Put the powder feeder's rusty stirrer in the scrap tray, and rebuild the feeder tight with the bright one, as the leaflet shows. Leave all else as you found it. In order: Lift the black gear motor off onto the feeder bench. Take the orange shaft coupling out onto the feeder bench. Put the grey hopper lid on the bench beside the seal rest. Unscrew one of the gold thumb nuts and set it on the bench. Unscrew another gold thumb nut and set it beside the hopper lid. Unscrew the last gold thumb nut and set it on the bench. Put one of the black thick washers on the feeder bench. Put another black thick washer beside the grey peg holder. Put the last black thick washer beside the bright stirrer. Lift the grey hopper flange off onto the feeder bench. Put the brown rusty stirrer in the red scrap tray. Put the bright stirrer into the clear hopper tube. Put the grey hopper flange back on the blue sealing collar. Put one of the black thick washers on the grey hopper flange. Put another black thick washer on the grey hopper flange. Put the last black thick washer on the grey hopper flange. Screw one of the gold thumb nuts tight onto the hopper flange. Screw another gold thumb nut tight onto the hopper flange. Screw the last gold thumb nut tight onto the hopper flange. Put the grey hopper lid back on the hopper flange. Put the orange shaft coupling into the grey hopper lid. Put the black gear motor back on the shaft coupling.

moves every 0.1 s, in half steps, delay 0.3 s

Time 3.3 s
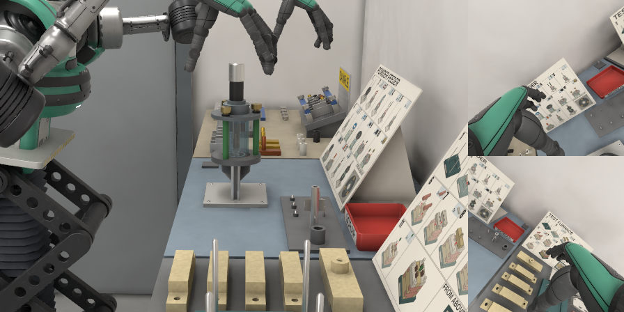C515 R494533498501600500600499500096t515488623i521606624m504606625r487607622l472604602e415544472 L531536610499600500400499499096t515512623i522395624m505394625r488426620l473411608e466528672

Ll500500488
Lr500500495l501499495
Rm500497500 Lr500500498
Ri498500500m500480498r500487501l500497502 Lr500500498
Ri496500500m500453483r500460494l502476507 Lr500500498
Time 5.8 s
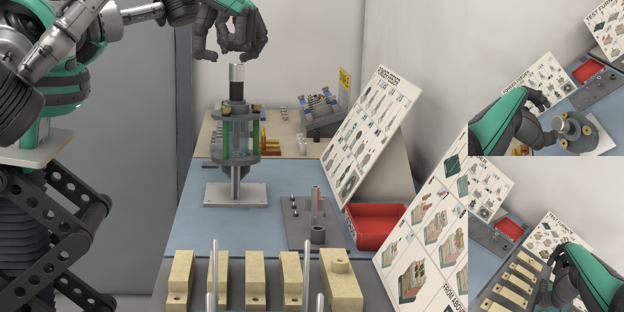C515 R494533498501600500600499500018t517524606i517570608m506544574r490540566l479539560e415544472 L498538604500600500400500500045t515483624i524424626m506424625r490460566l479461560e461518683

Ri500500499 L500500500
Rt500501500 L500512500
Ri500501500 L498530501
L497544500
L499550498
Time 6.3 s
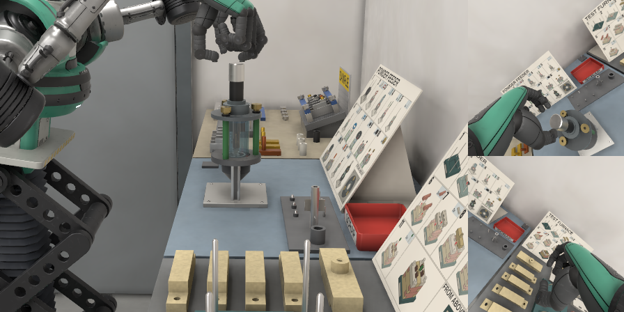C515 R494533498501600500600499500016t517525606i517568607m506544574r490540566l479539560e415544472 L497538604500600500400500500042t515482624i524425626m506425625r490460566l478460560e460517683

L499544498
L500534500
L500520500
hold
hold
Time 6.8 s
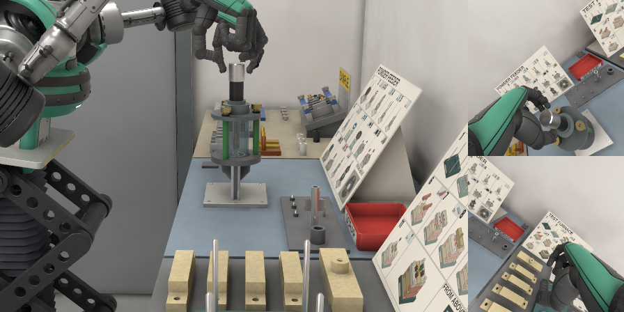C515 R494533498501600500600499500016t517525606i517569607m506544574r490540566l479539560e415544472 L497549603500600500400500500042t515482624i524425626m506425625r490460566l478460560e460522685

Lt500498500i500502500m500501500
Lt500494500i500506500m500505500
hold
Lt500495500i500506500m500505500
Lt500496500i500506500m500505500
Lt500501500i500506500m500505500
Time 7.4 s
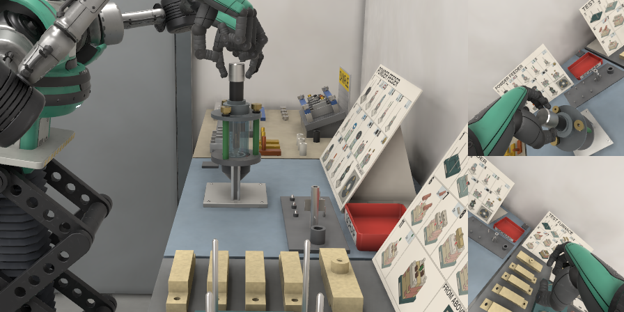C515 R494533498501600500600499500016t517525606i517569607m506544574r490540566l479539560e415544472 L497551603500600500400500500035t515478624i524429626m506428625r490460566l478460560e460523685

Lt500499500i500503500m500501500
Lt501483495i499509497m500507497r500500498l501500499
Lt503467489i498515495m500513494r500500497l501500497
Lt504460483i497519492m499517492
Lt504462484i497519493r500500497l500500497
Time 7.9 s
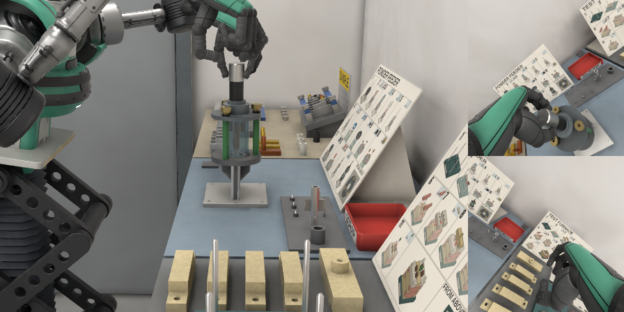C515 R494533498501600500600499500016t517525606i517569607m506544574r490540566l479539560e415544472 L497551603500600500400500500030t515477625i524433626m506432626r490460566l478460560e460523685

Lt504462484i497521493m499518493r500500497
Lr500500497l500500498
Lr500500497l501499498
hold
Lr500499497l500499498
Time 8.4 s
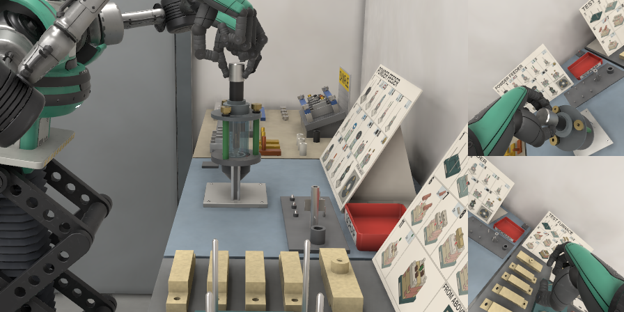C515 R494533498501600500600499500016t517525606i517569607m506544574r490540566l479539560e415544472 L497551603500600500400500500025t515474624i525434625m505433625r490460562l479460556e460523685

R501502514e495492497 L500496500
R500506533e493482495 L500492500
R500510558e504486499 L501488502r500499498l500499498
R501514581e527502509 L500484503499500498500
R501518598e548510518 L498488501
R504520604e556506522 L500492500i495520492m501518492r499499499
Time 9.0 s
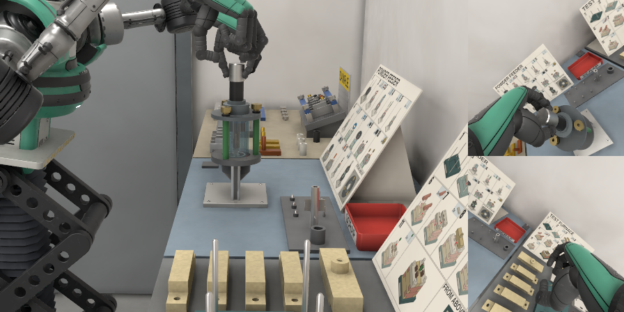C515 R494534501500600500600500500016t517525606i517569607m506544574r490540566l479539560e415542472 L497551603499600500400499500025t515474624i526435626m504434625r490459558l479459553e461523685

R505518606e556496522 L500480500
R502520606501500502500e556492525 L500462503
R502520606e560492531 L504458525
R502520606e560488534 L509470554
R503520607e564488539 L517490583
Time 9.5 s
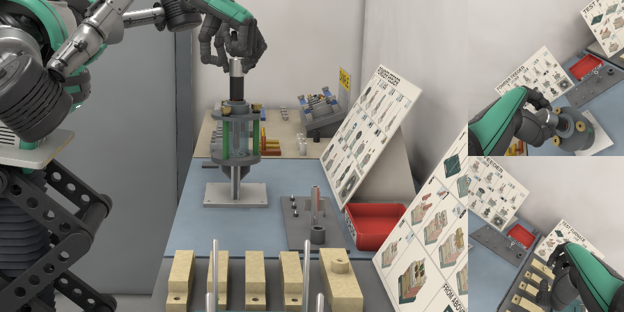C515 R495538526501600499600499500016t517525606i517569607m506544574r490540566l479539560e426543476 L497547604500600500400500500025t515474624i524435626m505433625r490458556l478458551e460522685

R503518607e563482544 L522500602e450514575
R503520607e561476548 L524510611e441518580
R502518606e558470554 L523510609e436518574
R501518604e556470558 L521522603e435524567
R501518604e551464561 L521532601e436524558
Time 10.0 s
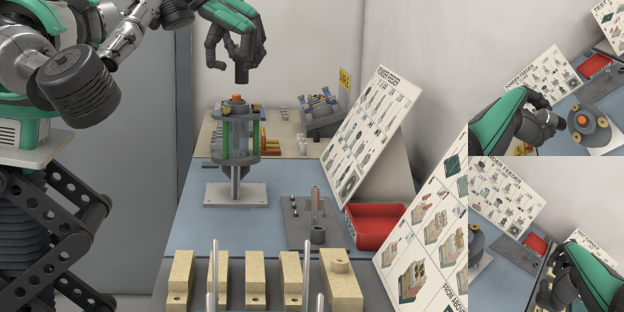C515 R496544553500600499600500500016t517525606i517569607m506544574r490540566l479539560e442540486 L500542619500600500400500500025t515474624i524435626m505433625r490458556l478458551e454522696

R502520606e552470569 L519552595e434528552
R504520604e549482578 L517566586e435526544
R501520598e541480574 L514582573
R502516590e532472569 L513588561
R501522568e522486554 L509596554
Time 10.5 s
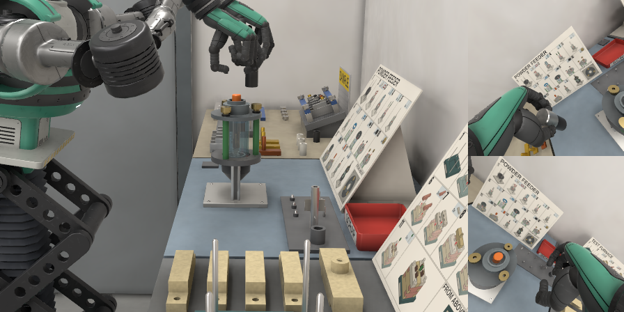C515 R497548580500600499600500500016t517525606i517569607m506544574r490540566l479539560e457531501 L506549645500600499400500500025t515474624i524435626m505433625r490458556l478458551e437528713

R501528543503500500500e513504536 L510596551
R501532520 L510596551
R499536506 L511596550
R498528501 L510592548
L509586544
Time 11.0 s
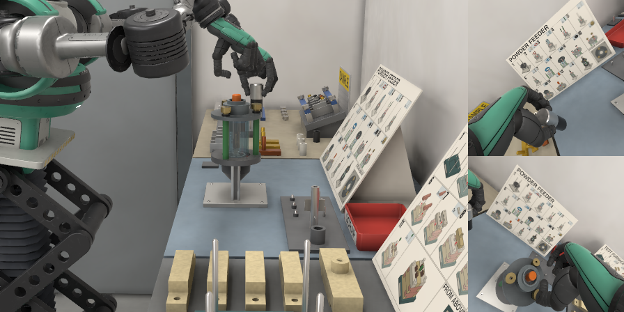C515 R498555601500600500600500500016t517525606i517569607m506544574r490540566l479539560e465528517 L509573662500600499400500500025t515474624i524435626m505433625r490458556l478458551e423534720

L506572533
L503558520
L502546509
L498542501
L499526498
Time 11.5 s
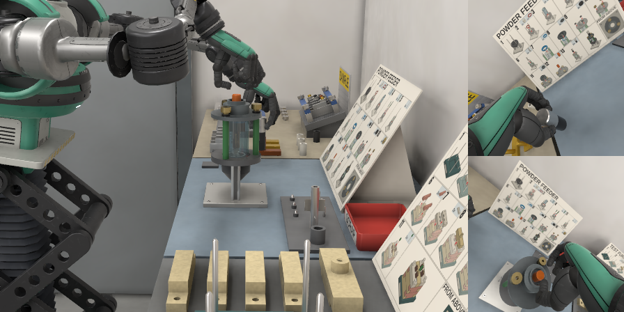C515 R498560602500600500600500500016t517525606i517569607m506544574r490540566l479539560e465531518 L512596673500600499400500500025t515474624i524435626m505433625r490458556l478458551e418538722

L499510498
hold
L500504500501500502500
hold
R500500500
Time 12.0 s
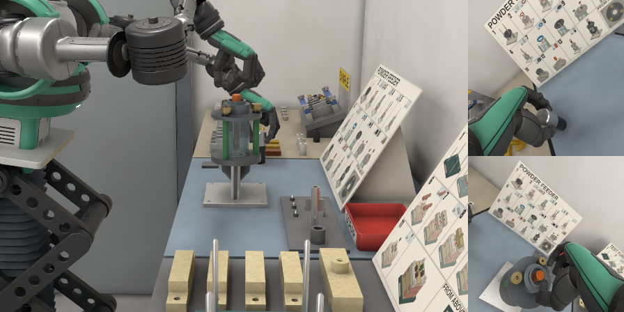C515 R498560602500600500600500500016t517525606i517569607m506544574r490540566l479539560e465530517 L512604675501600500400501500025t515474624i524435625m505434625r490458556l478458551e418540722

L500498500
hold
hold
L500500500
hold
L500498500
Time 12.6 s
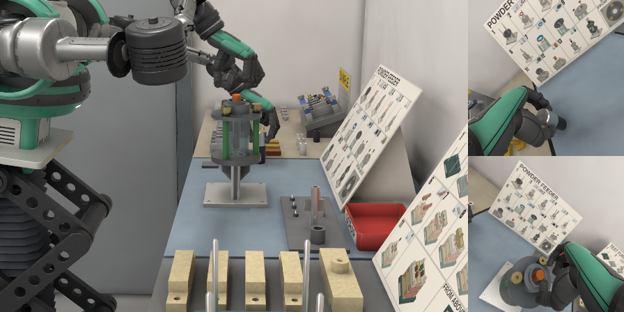C515 R498560602500600500600500500016t517525606i517569607m506544574r490540566l479539560e465531517 L512604675500600500400500500025t515474624i524435625m505434625r490458556l478458551e418540722

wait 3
R500512500 Lt503476492i498513496m500511496
R498526501 Lt500496499i500502499m500502499
R498530501 Lt500501500i500499500m500499500
R500524500 Lt500501500i499499500m500499500
R500514500 Lt500501500i499498500m500498500
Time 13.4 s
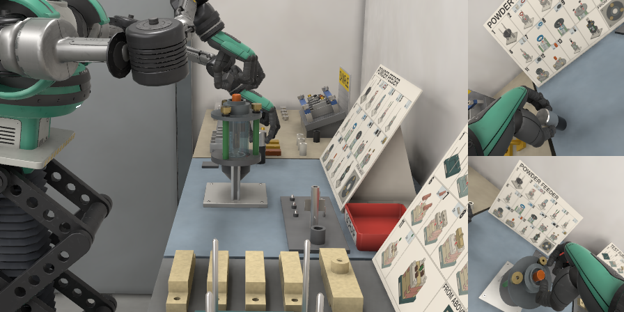C515 R498562602500600500600500500016t517525606i517569607m506544574r490540566l479539560e465531517 L512604675500600500400500500026t515474624i524435625m505433625r490458556l478458551e418540722

Lt500502500i500498500m500498500
Lt500506500i500493500m500493500r500501502l500501502
Rt501503500i500498500 Lt500507500i500492500m501492500r500501504l500501503
Rt501505500i500496500 Lt500504500m501495500l501502506
Li500498500m501499500r500501506l500501504
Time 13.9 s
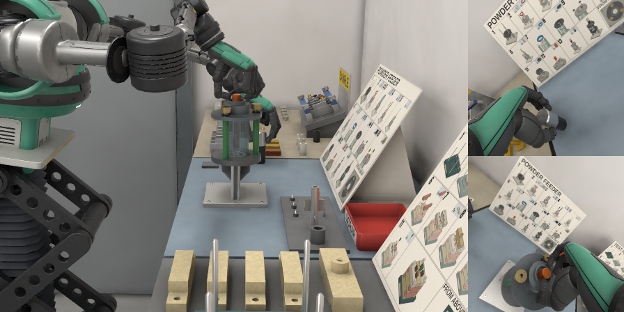C515 R498566602500600500600500500016t517525606i517569607m506544574r490540566l479539560e465534517 L512604675500600500400500500032t514478624i524431626m505430625r490458556l478458551e418540722

Ri500495500 Ll500500503
Ri500496501 Lt501499500r500501505l500500502
Ri501496500 Lr500500502
Rt500496500i501495500 Lr500500502
Ri501495500 Ll501500501
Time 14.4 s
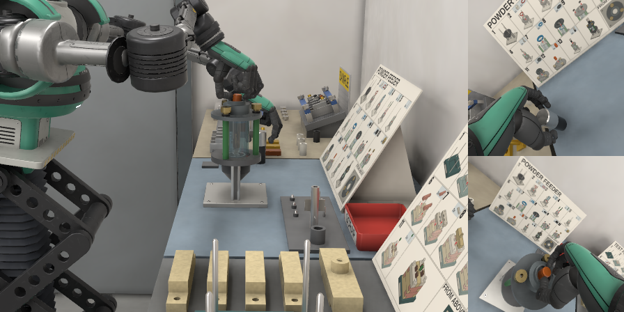C515 R498566602500600500600500500009t517530606i518564607m506544574r490540566l479539560e465534517 L512604675500600500400500500044t514483624i524424626m506424625r490460563l478460557e418540722

Rt500502499i500499499
Rt500506498i500498498m500500498r500500497l500500498
Rt500508497i500497497m500500497l501500497 Ll500501501
Rt501505498i501495498m500500497r500500497
Rt501505499i501494498m500500497r500500497l501501497
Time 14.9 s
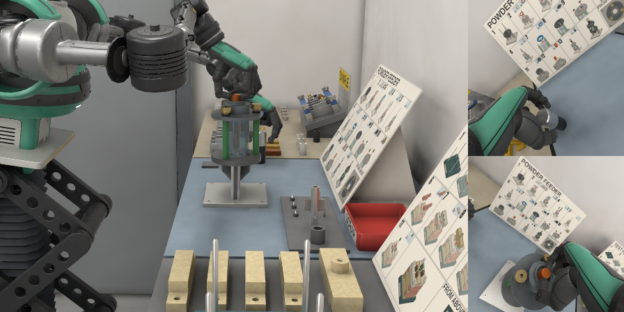C515 R498566602500600500600500500009t517528606i518560607m506544574r490540566l479539560e465533517 L512604675500600500400500500043t515482624i524424626m506424625r490460566l479460559e418540722

Rm500500497r500500497 L499490498
Rm500500497r500500497l500500497 L499480498
Rt500505498m500500497r500500497l500500498 L500464500
L500456500
Rm500500497r500501497l500501498 L500458500
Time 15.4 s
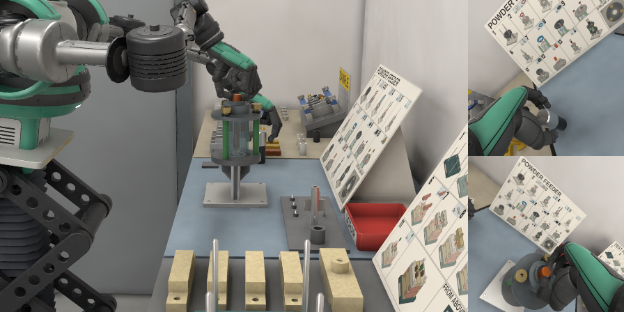C515 R498566602500600500600500500006t518531607i518561607m506544569r490540561l479540555e465534517 L512603675500600500400500500043t515482624i524424626m506424625r490460566l478461560e418540722

L500470500
Rm500500497l500501498 L500484500
L500494500
Rm500501498r499501499l500501499
hold
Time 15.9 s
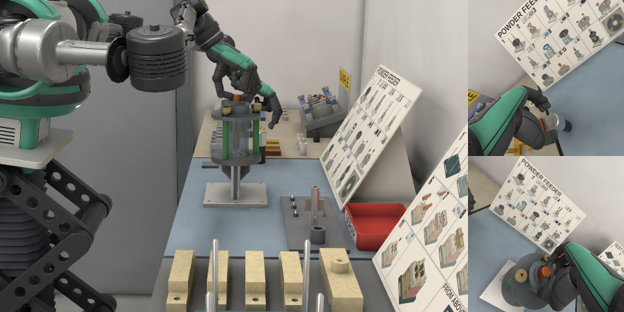C515 R498566602500600500600500500006t518531607i518561608m506544565r490541557l479540552e465533517 L512594675500600500400500500043t515482624i524424626m506424625r490460566l478461560e417538722

hold
Rr500502499 Lt500503501i499495501m500504498
Lt500512501i497486501m499517488
Lt500522501i495476500m499530468
Lt500525498i494476497m500526458
Lt500518497i494485497m501514467
Lm501503484
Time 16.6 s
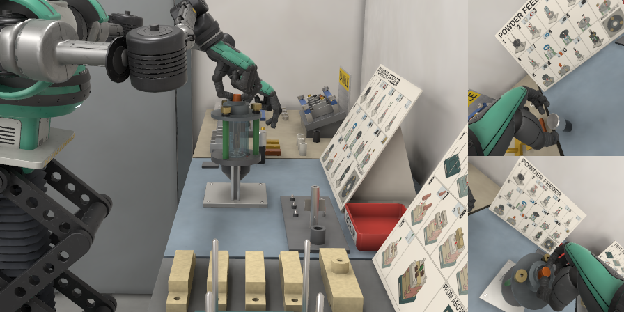C515 R498566602500600500600500500006t518531607i518561608m506545563r490543556l478541551e465533517 L512594675500600500400500500049t515490626i522415627m506436618r490460566l478461560e417538722

Lm500501494
Lm500500495
Lt500498501i500503501
R500488500 L499490493500502500500t500490501i500511501
R500466500 L497476480500506500500t500484501i500516501
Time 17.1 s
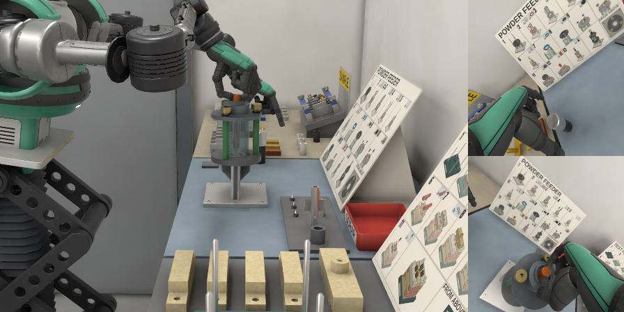C515 R498566602500600500600500500006t518531607i518561608m506545563r490543556l478541551e465533517 L512594675500600500400500500071t515512623i515395624m506457577r490460566l478461560e417538722

R500448490 L491454463500510500500t500487500
R496444475 L487436449500514500500t500492500
R489460445 L486424437500516500500
R482486412e463496422 L487420432500516500500t500502498
R478506392e447506404 L484420426500518500500t500501500i500505500r500500499l501500499
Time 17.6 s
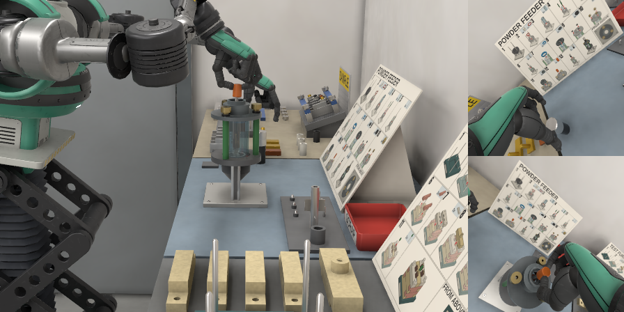C515 R498559601500600500600500500006t518531607i518561608m506545563r490543556l478541551e465531517 L511588670500600500400500505047t515496627i515411625m506457574r490460566l478461560e418537722

R476512386e433512400 L483422421500518500500t500499500i499500500r501500500l501500500
R476518389498500501500e422514401 L483432417500520500500r500500501
R475526392e410514406 L480446411500520500500r500500501
R479542399t499504497e402516412 L480460404500520500500i500499500
R483558404e398516426 L478476398498518501500e561492462
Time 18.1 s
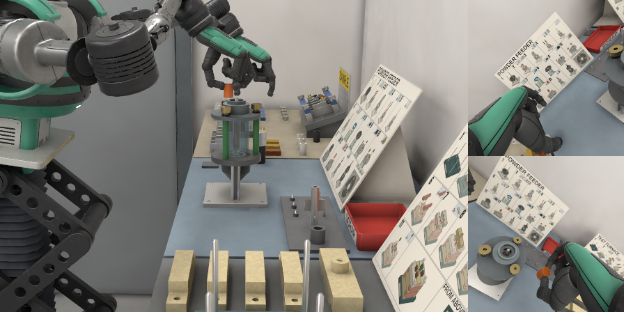C515 R493557577501600501600499500006t518531607i518561608m506545563r490543556l478541551e454531497 L507568651501600500402501520046t515496624i515413625m506457574r490460566l479461559e426535719

R493576417e403516442 L478488395498518501500e562492456
R502586429500502500500e416514459 L478494395500518500500
R504594438e427510469 L479498397500518500500
R500598439 L481500402500516500500
R490600439 L484500418500514500500
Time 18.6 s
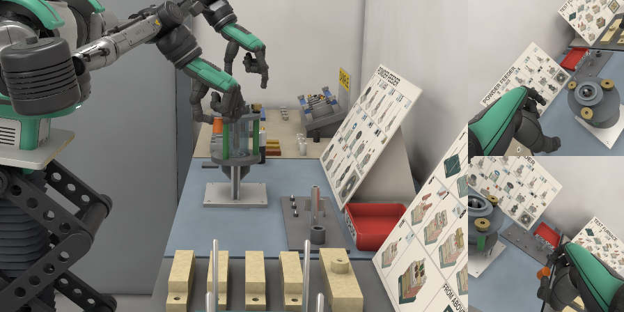C515 R489572553500600500600500500006t517532606i518561608m506545563r490543556l478541551e429535477 L502560625500600500407500537046t515495624i515411625m506457574r490460567l479461559e441533710

R480598439 L487500442500510500500
R472594446 L491500466497506500500
R470590452 L494498487
R476580463
R487566477 L501500502500500500500
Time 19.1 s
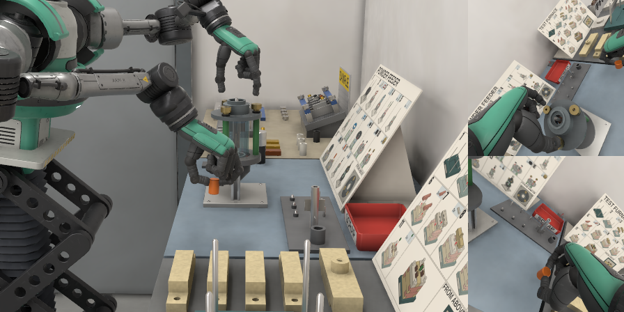C515 R487597537500600500600500500006t517532606i518561608m506545563r490543556l478541551e411536470 L498560604500600501412500548046t515495624i515411625m506457574r490460567l479461559e454533696

R496552488
R499544496t500504498i501494497 L500500500
R499530498t500502499i501497499
R500512500t500499500i500500501
Ri500501500
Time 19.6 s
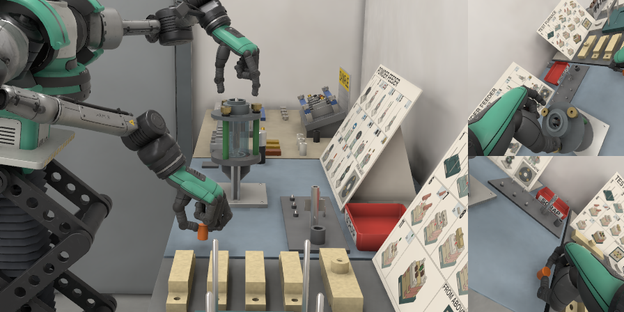C515 R483615530500600500600500500006t517532606i518561608m506545563r490543556l478541551e405537469 L498560604500600500412500548046t515495624i515411625m506457574r490460567l479461559e455533695

Rt500498500i499502500
R500502500t500498500i500502499
Rt500496500i500503500
Rt499493501i499506500m500499505r500499502l501498502
Rt500496500m500498507r500498506l501498505
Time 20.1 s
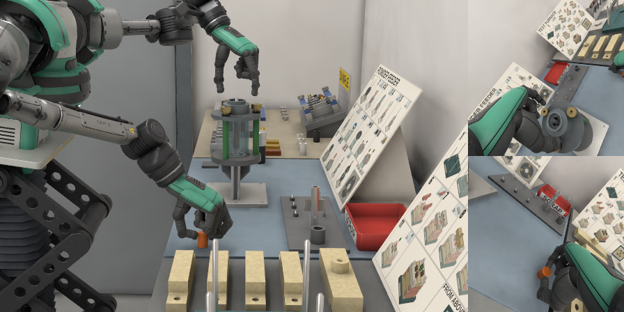C515 R483618530500600500600500500009t517530606i518563608m506545563r490543556l478541551e406538470 L497560604500600500412500548046t515495624i515411625m506457574r490460567l479461559e455533695

Rm500498508r500498504l501498505
Rm500500506r500497504
Rm500501504r500498504l500500502
Rl500500502
Rm500500502
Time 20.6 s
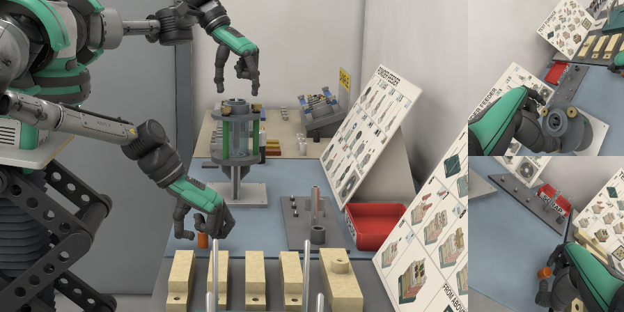C515 R483618530500600500600500500017t517524607i517569608m506543571r490541560l479539556e406538470 L497560604500600500412500548046t515495624i515411625m506457574r490460567l479461559e455533696

Rm500500501r500500502l500500502
hold
R500488500r500501501 L500508500
R500472500r500501501 L500520500
R500452500 L500530500
R501438502 L499532498
R501438502 L499530498
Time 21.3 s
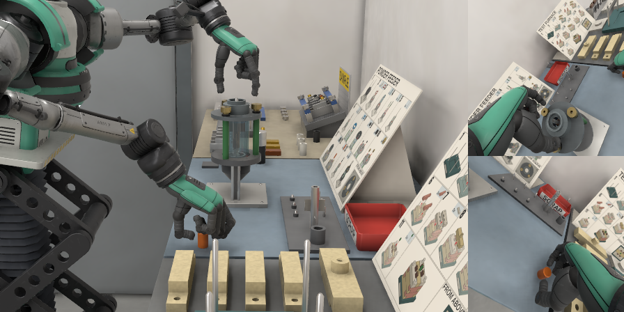C515 R483617530500600500600500500017t517524607i517569608m506544574r490539565l478539559e405538469 L497561604500600500412500548046t515495624i515411625m506457574r490460567l479461559e455533696

R500452500 L500524500
R500470500 L500516500
L500508500
R500496500
Lt500499500i500502500
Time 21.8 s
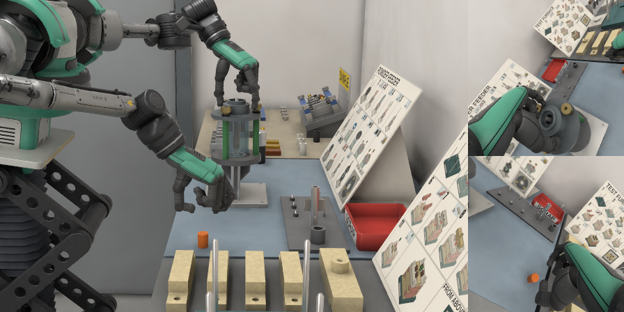C515 R483604530500600500600500500017t517524607i517569608m506544574r490540566l478539559e402534469 L497568603500600500412500548046t515495624i515411625m506457574r490460567l479461559e454537696

Lt500495500i500506500
Li500506500
Lt500495500i500506500
Lt500496500i500506500
Lt500501500i500505500
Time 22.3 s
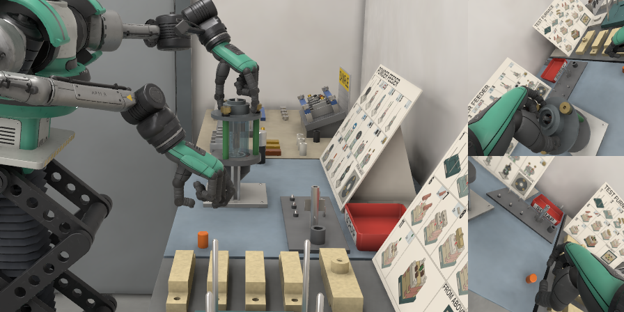C515 R483602530500600500600500500017t517524607i517569608m506544574r490540566l478539559e401533469 L497569603500600500412500548042t515493624i515415625m506457574r490460567l479461559e454537696

L500498500i500505500
Lt500489499i501511499r500500499
Lt502469495i503528494m500500497r500500497l500500498
Lt504454487i506542484
Lt504452485i506545482m500500497r500500497l501500497
Lt505451484i507547481m500500497r500500497
Lm500500497r500500497l501499497
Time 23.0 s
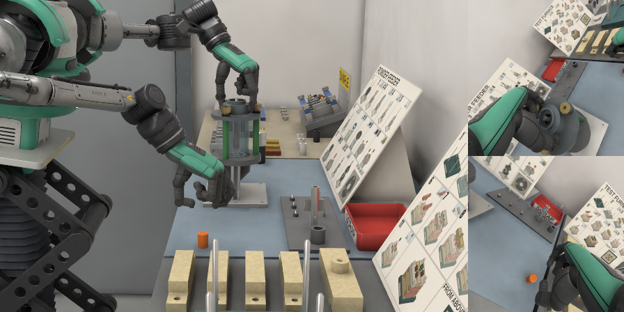C515 R483602530500600500600500500017t517524607i517569608m506544574r490540566l478539559e401533469 L497569603500600500412500548035t515490624i515422625m506457573r490460566l479461559e454537696

Li506547480m500500497r500500497
Lm500500497r500500497l500500498
Lm500500497r500500497l500500498
Rt500499501i500502502m500500501
Rt501493509i500510511m499501513 Lm500500497r500499498l500499498
